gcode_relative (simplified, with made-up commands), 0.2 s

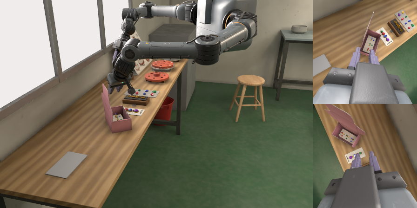R 534 -210 279, 45 30 -84, 63 -78 5, 28. L 634 111 250, 10 -66 -74, -98 -18 2, 29. Base. Camera 916 1377 767, -33 -85 -42, -93 37 -1

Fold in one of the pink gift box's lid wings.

T1 G91 G1 X35.4 Y19.7 Z-11.8 A1.1 B1.2 C9.7 S27.7
T2 G91 G1 X12.7 Y-16.9 Z-6.9 A-1.9 B-0.9 C-8.2 S28.8
